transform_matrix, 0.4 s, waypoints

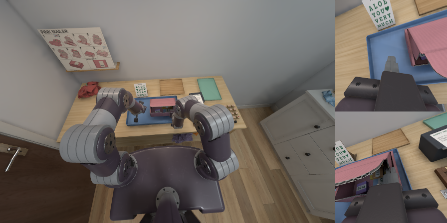R 524 -93 898, 89 -1 -45, -6 -99 -9, 2. L 519 179 942, 62 9 -78, -30 -89 -34, 0. Base. Camera 10 -3 1679, 52 -3 -85, -6 -100 0
right matrix: 0.451 -0.061 0.890 0.524 -0.108 -0.994 -0.013 -0.093 0.886 -0.090 -0.455 0.898; gripper: 0.002
left matrix: 0.727 -0.302 0.617 0.519 -0.443 -0.892 0.085 0.179 0.525 -0.335 -0.782 0.942; gripper: 0.000
base: 0.000 0.000 0.000

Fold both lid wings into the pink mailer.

right matrix: 0.454 -0.062 0.889 0.524 -0.110 -0.994 -0.013 -0.093 0.884 -0.092 -0.458 0.897; gripper: 0.000
left matrix: 0.654 -0.526 0.543 0.561 -0.640 -0.768 0.027 0.177 0.403 -0.365 -0.839 0.940
